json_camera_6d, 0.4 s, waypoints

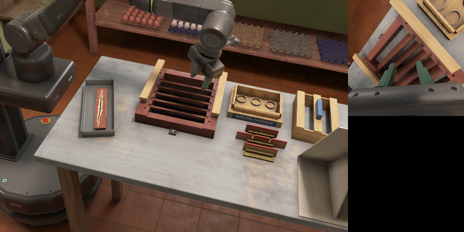R 80 -114 1153, -13 49 86, 58 75 -33, 46. Base. Camera 808, 8 -72 -69
{"arm": {"position": [0.080, -0.114, 1.153], "rotation": [0.806, -0.453, 0.382, 0.577, 0.746, -0.332], "gripper": 0.046}, "base": [0.000, 0.000, 0.000]}

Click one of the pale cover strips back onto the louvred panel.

{"arm": {"position": [0.125, -0.133, 1.157], "rotation": [0.503, -0.621, 0.601, 0.855, 0.460, -0.240], "gripper": 0.046}, "base": [0.000, 0.000, 0.000]}
